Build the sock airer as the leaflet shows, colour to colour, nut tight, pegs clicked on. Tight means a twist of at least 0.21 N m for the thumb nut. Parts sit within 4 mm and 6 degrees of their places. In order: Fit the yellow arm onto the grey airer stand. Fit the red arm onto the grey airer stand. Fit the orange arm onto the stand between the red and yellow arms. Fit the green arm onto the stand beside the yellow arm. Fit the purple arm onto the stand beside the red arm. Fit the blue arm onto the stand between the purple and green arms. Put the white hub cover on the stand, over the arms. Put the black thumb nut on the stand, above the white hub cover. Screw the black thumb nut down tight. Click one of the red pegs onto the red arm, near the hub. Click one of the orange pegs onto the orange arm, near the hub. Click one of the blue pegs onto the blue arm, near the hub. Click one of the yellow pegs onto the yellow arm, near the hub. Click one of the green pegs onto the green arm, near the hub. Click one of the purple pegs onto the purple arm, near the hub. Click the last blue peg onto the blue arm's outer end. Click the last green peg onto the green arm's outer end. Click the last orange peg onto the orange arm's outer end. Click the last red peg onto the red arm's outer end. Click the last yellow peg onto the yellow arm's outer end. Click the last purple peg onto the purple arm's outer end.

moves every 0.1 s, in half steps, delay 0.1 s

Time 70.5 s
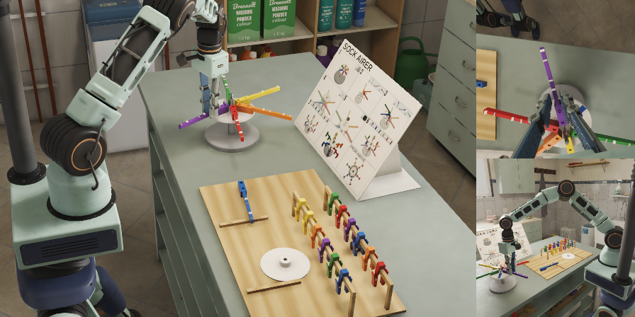C534 R478747689500600500437500578021e461641611

R523444440500524500500
R527464431500550500500
R520482448498580501500
R514492463496600502500
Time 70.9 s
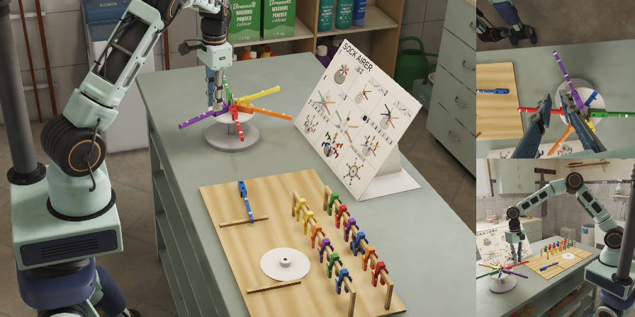C534 R482736677500600501461499592021e458632602

R513496468497604499500
R514496463497604499500
R513496464498606501500
R513496466498604501500
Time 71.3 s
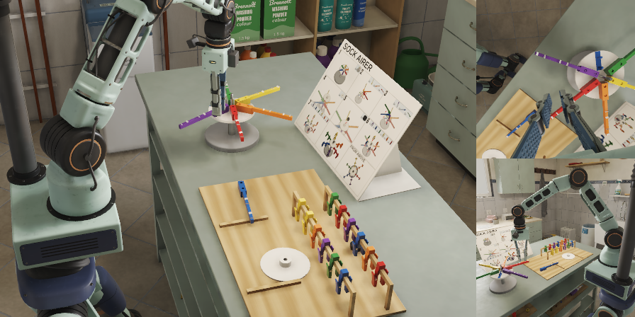C534 R485735670500600500538500593021e452627599

R514498463498604501500
R513498466497602499500
R513500464497604499504
R513498466500602500500
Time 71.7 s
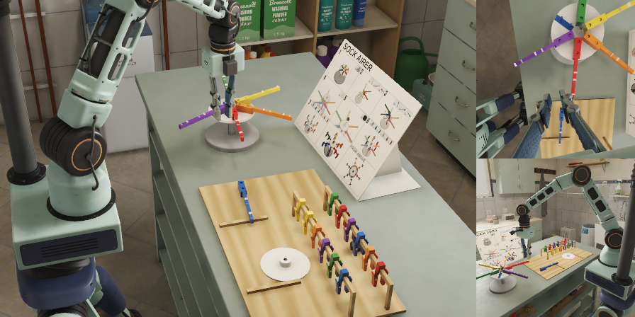C534 R488735662500600500592500538021e447623597

R514498463500604500500
R514500463497602499497
R513502464498604501500
R513500466498604501500
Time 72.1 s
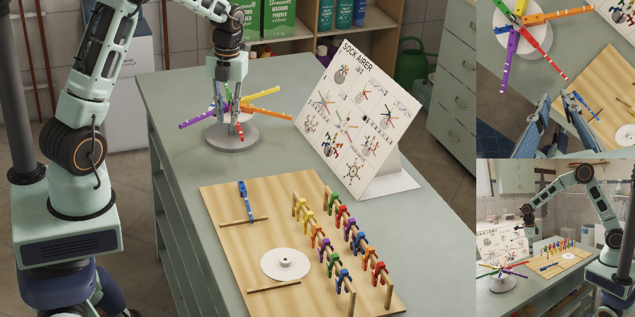C534 R491734655500600500596500471025e443621595

R514500463497604499500
R513504464497604499500
R513506466500604500500
R515506465500604500500
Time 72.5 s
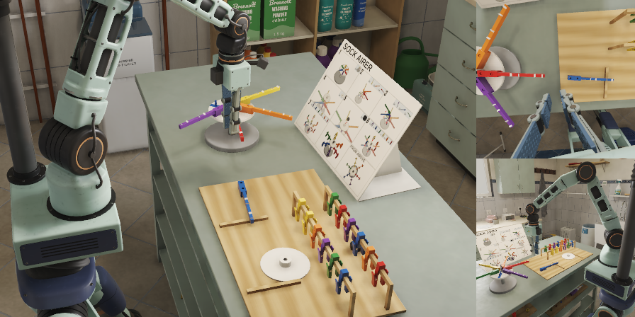C534 R494735646500600500538500407022e440619595

R513506464499604498504
R513508464497604499500e484498508
R513510466498606501500
R513512468500604500497
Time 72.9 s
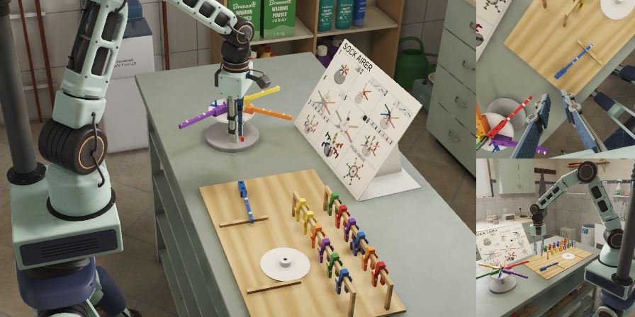C534 R497737638500600500460500408026e438619595

R512516467499602498500
R512518467499600498500
R513524466497598499500
R516548458500572500500
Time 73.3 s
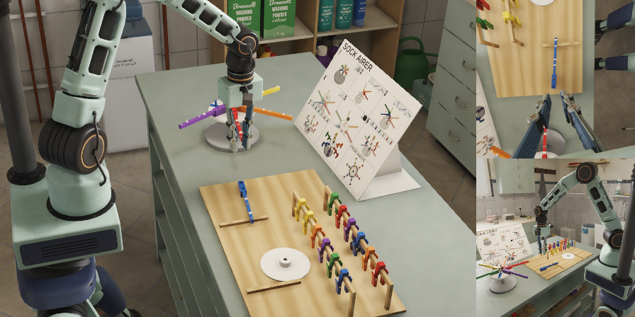C534 R500740631500600500408500461023e437619597

R519584447500532500500
R516592453
R509578475500500500504
R502548492
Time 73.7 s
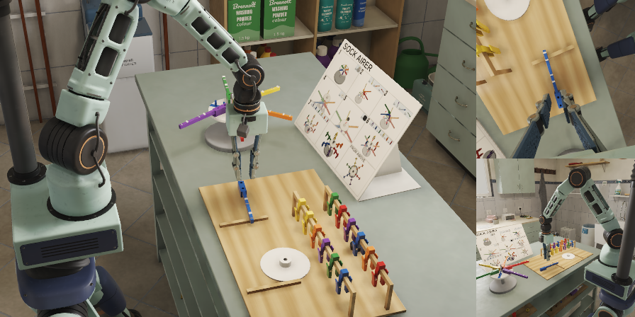C534 R503755622500600500401499484023e444624602

hold
R500500500499498498497
R500498500
R500500500500500500500
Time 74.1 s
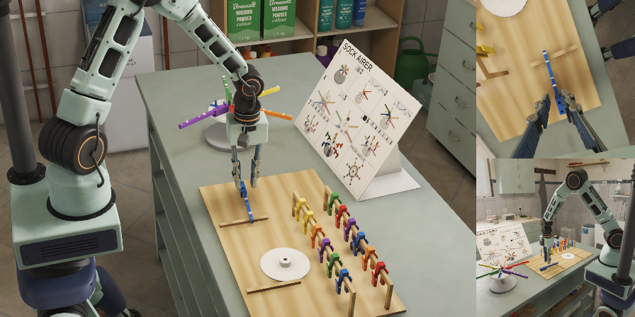C534 R504761621500600499401500483025e447627604

hold
hold
R498504501
R498524501500498500500
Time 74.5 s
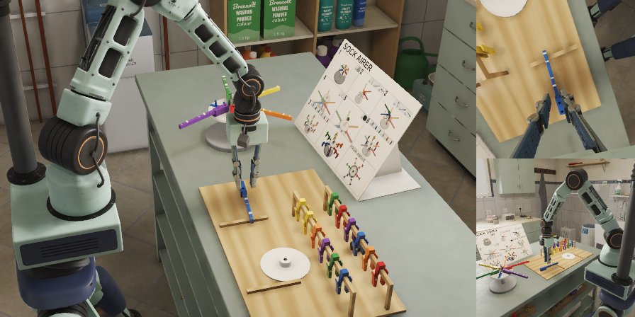C534 R504761621500600499401500484024e447627604

R496546502
R498552501
R500542500
R499522498
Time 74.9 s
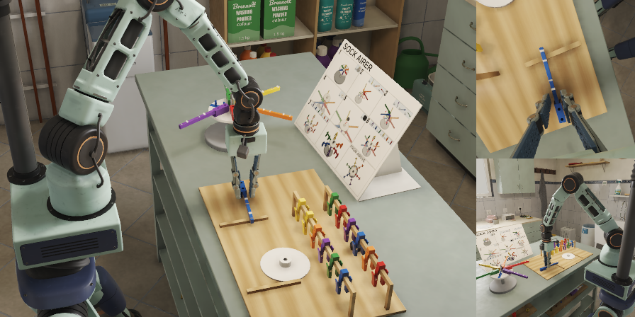C534 R503769622500600499402500483024e451631607

hold
hold
R501500502502500499476
R501500502
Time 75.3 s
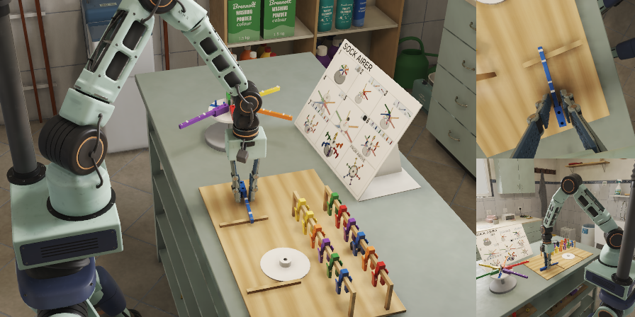C534 R503772621500600499402500483024e452632608

hold
hold
hold
hold
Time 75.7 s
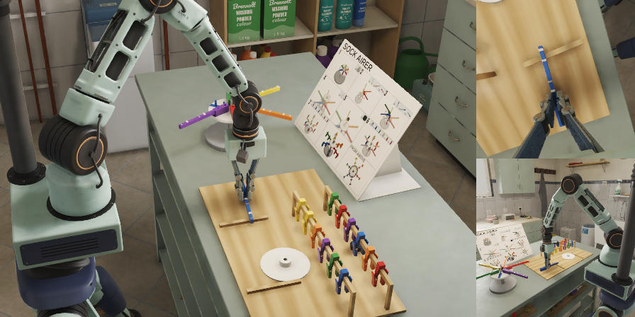C534 R503772622500600500402500483007e453632607

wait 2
R500470500
R499436503
R497402511
R495382521
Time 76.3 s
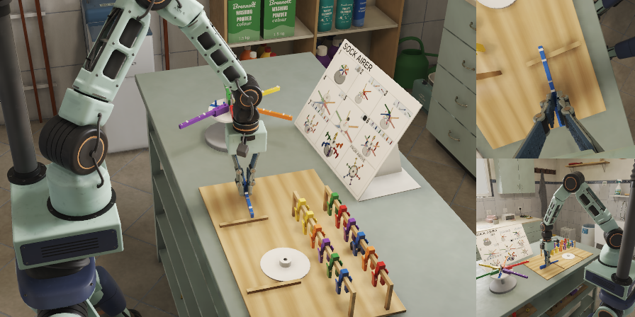C534 R503766622500600500402501483007e449628605

R489378535498498501500
R483384550498494501500
R483408557498466501500
R484436556499434503500
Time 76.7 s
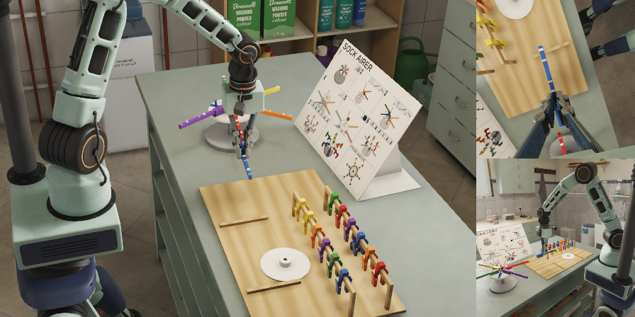C534 R501740629501600500402501481007e436619597

R485456553499412503500
R484466551501404502500
R483474552503402501500
R482478555502398499500
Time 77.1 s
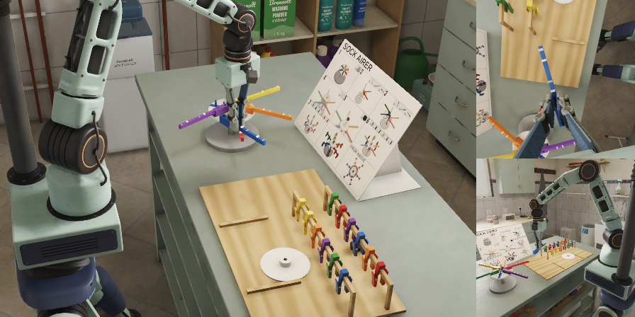C534 R497729640500600500430500429007e434618595

R483484557500398500500
R483488557501402502500
R483492557501400502500
R483494557503400501500
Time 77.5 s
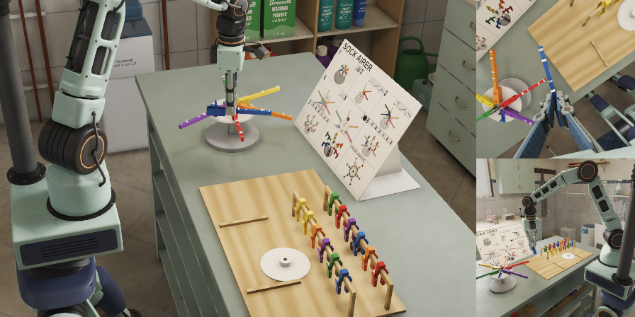C534 R493724652500600500499500400007e436619597

R480498560502398499500e509514522
R481500558500402500500e511516526
R479500559500400500500e515518524
R483500557503400501500e518518522
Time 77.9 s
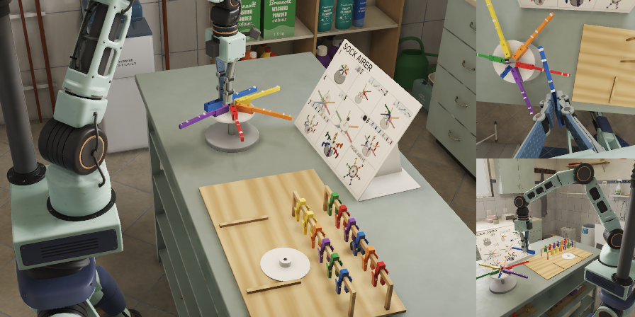C534 R489724664500600500561500421007e439622601

R482502560503398501500
R482504560503400501500
R481506558502402499500
R481506558502402499500
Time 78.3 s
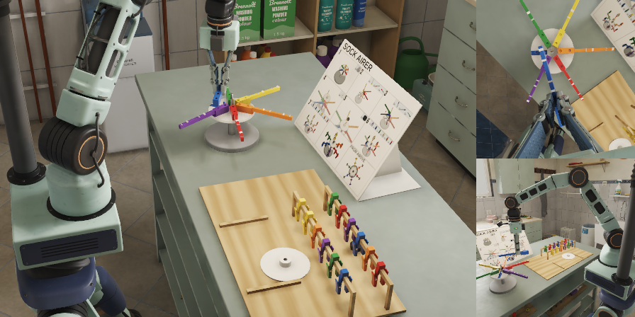C534 R485724678500600500600500495007e443627606

R481508558502398499500
R484512559501398502500
R483514557501400502500
R481520558503406501500
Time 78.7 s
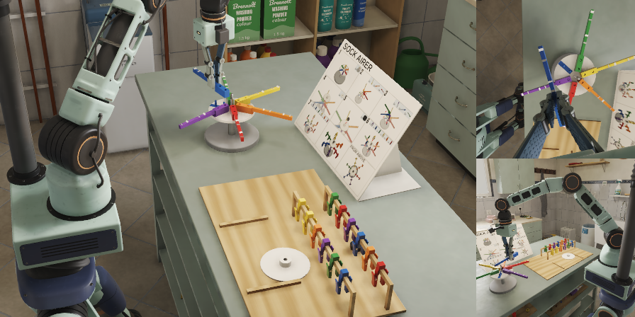C534 R481726691500600499576500565007e448634613

R478540569502438499500
R474562575502470499500
R482568555
R491556525
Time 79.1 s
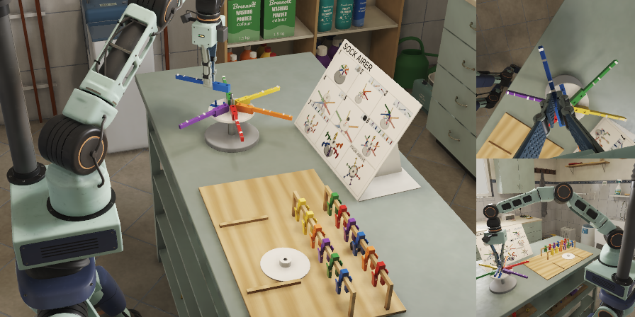C534 R476734705500600499536501593007e451646624

R498528505
hold
hold
hold
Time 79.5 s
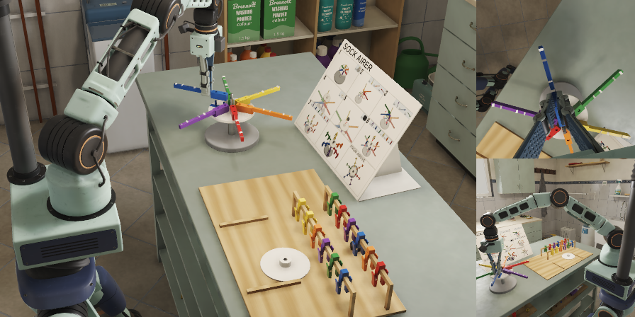C534 R475742709500600500535500594007e451650627

R500500500
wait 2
R498502501
R498506501
R498508501
R498508501
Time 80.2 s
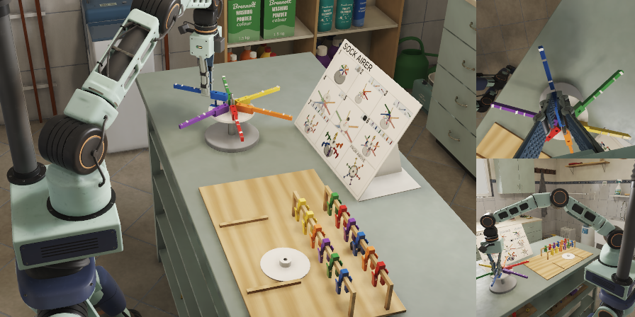C534 R475743709500600500536500593007e451650627

R500508500
R500510500
R500512500
R500512500
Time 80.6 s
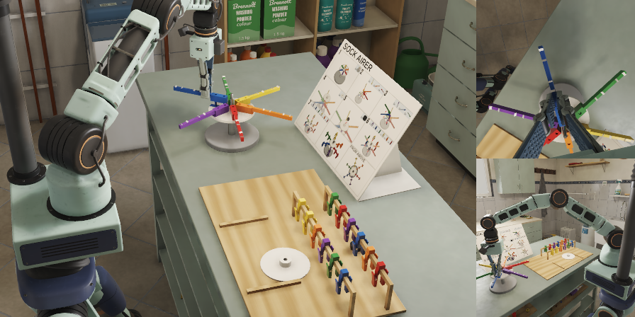C534 R475745709500600500536500593007e451651628

R500512500
R500510500
R500510500
R500510500
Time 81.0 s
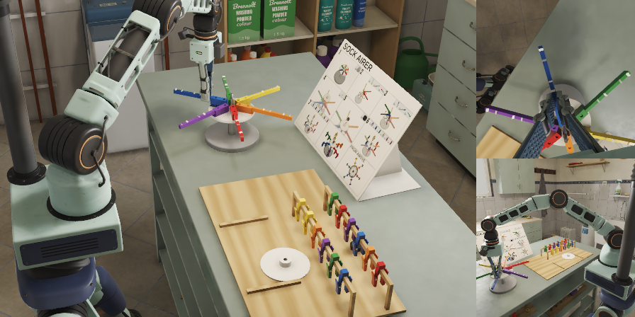C534 R475747709500600500536500593007e452652628

R500510500
R500510500
R500506500
hold
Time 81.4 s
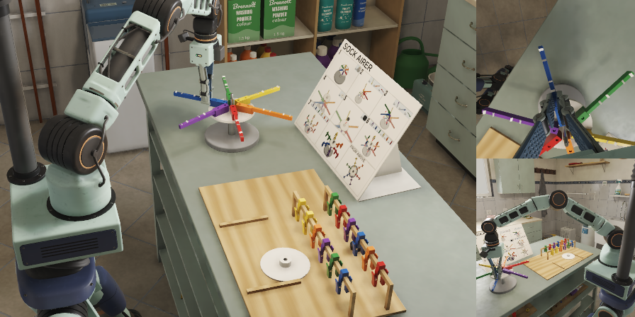C534 R475749709501600500536500593007e452652628

hold
R500500500500500500500
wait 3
R500500500500500500514
hold
hold
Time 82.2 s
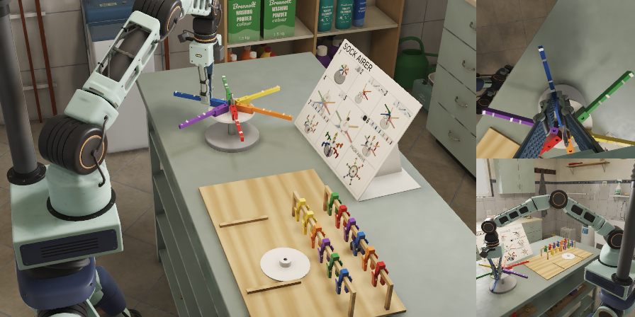C534 R475749709501600500536500593007e452652628

hold
R502490499
R503466494499500503500
R510448472
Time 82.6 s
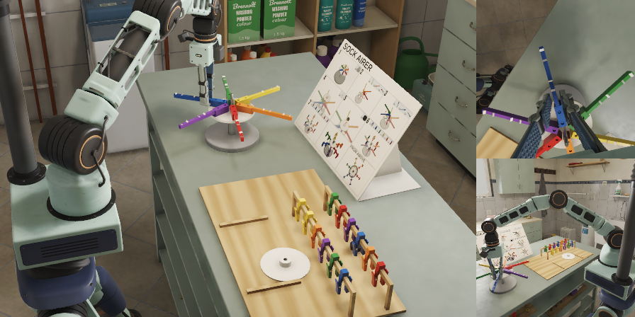C534 R475748709501600500536500593021e452652628

R525452428500506500500
R537468390500514500503
R543480375500522500500
R543490373498530501505
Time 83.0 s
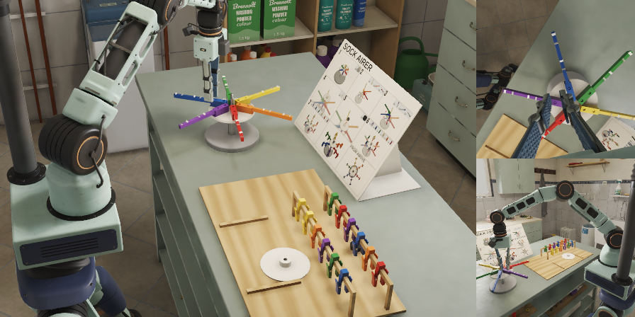C534 R480739694500600500541499591022e453639616

R543496373498534501500
R547498371498534501500
R545498372498534501500
R544498370498534501505
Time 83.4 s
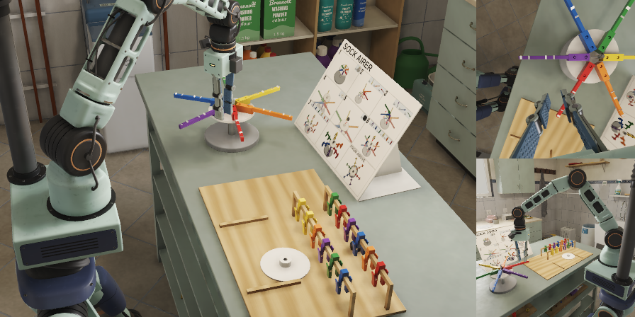C534 R490738667500600501561499579027e452626598

R545500372498534501500
R543500373498534501500
R544500375498532501500
R543500373498534501505
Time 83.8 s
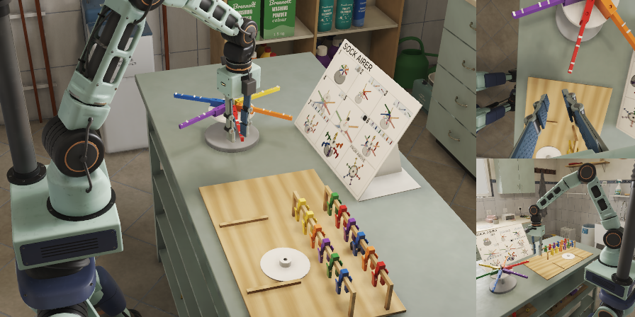C534 R498738642500600501577499563032e449619585

R543500373498534501500
R544500375498532501500
R545500376498532501500
R546502374498534501505
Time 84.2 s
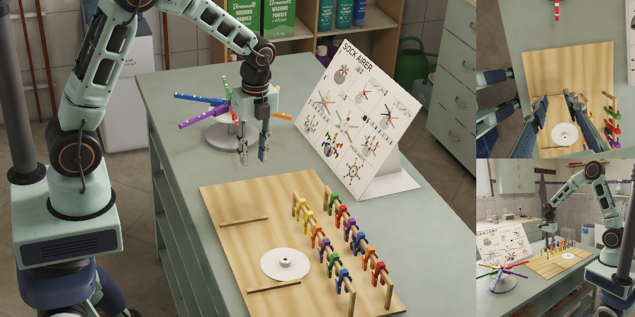C534 R508738613500600501591500542037e447616574

R543508375498534501500
R543518375498532501500e522508477
R543532375497532499500
R540550388499526498500
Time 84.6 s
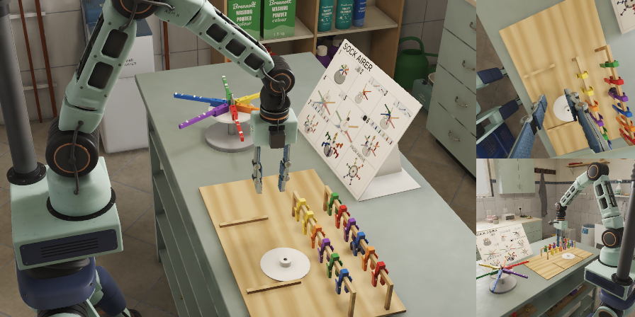C534 R519739582499600501599501514042e451617568

R534574407499514498500
R526586430499504498505
R514576463
R503550489499500498500
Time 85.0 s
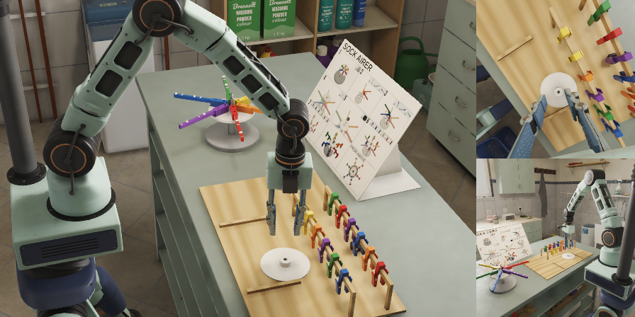C534 R526754561499600502600501502042e463624562

R499524498497500499497
hold
hold
hold
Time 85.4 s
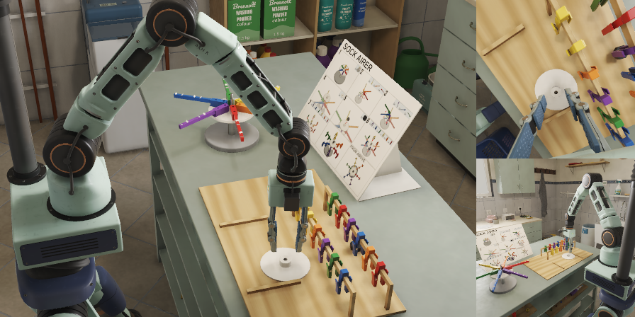C534 R527761559499600501600501502044e467627561

hold
hold
R500524500
R502546499
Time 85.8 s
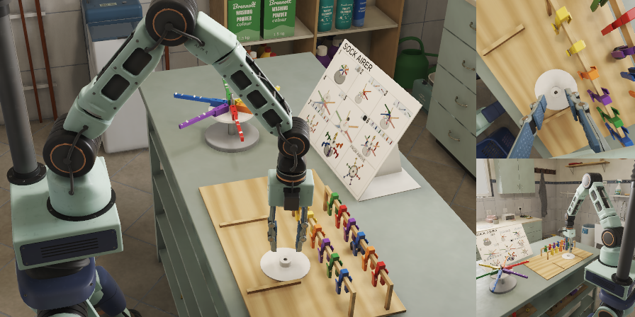C534 R527761559499600501600501502044e467627561

R502552499
R500542500499500498500
R498524501
R500508500
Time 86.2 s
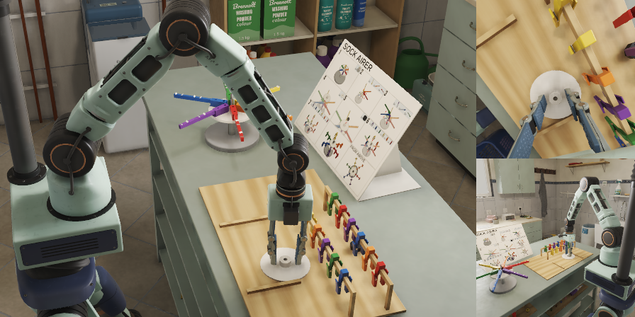C534 R527772559500600500600500502044e473632561

hold
R500500500500500500460
R500500500500500500460
R500500500500500500460
